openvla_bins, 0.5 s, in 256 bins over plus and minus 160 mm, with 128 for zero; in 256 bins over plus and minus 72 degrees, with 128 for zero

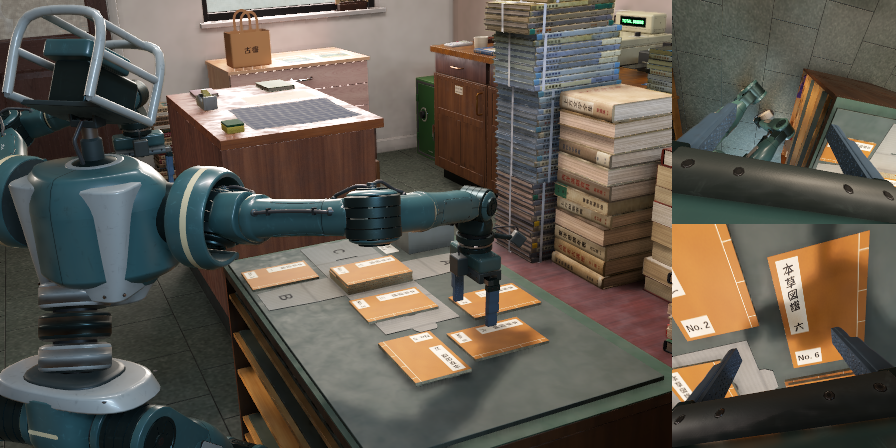R 265 159 1487, 5 94 34, 37 30 -88, 110. L -443 -91 1792, 5 94 34, 93 -16 32, 110. Base. Camera 726, -5 -94 -34

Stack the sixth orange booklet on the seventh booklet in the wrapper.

154 149 100 128 129 129 255 128 128 128 128 128 128 255 128 128 128
